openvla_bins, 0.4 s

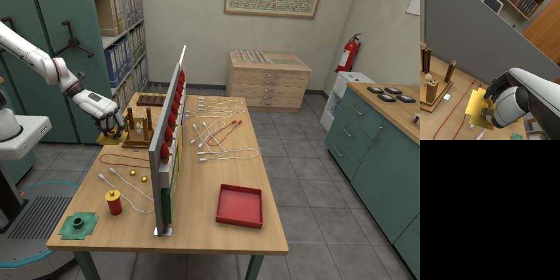R -404 -31 994, 0 82 58, 99 8 -11, 23, tips 21 43 176, 34 88 178, 9 87 178, -15 61 79, -31 59 72. Base. Camera 753, 6 -82 -57

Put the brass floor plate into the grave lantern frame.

144 67 161 127 130 130 17 128 128 128 128 128 128 128 128 128 128 128 128 128 128 128 128 128 128
